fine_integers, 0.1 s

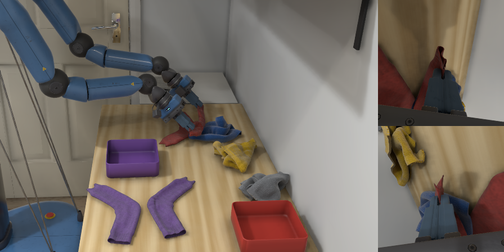R 678 -133 846, 71 -19 -68, -66 18 -73, 3. L 736 76 846, 71 -19 -68, 66 -18 73, 3. Base. Camera 484 -1682 1590, 11 90 -43, 99 -10 3
67848,-13306,84558,-15223,19875,-8730,308,73554,7605,84552,19128,14682,6395,303,0,0,0

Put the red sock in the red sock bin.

66307,-12895,83498,-15030,19663,-8938,173,71974,8037,83521,18890,14509,6573,152,11,-23,-3
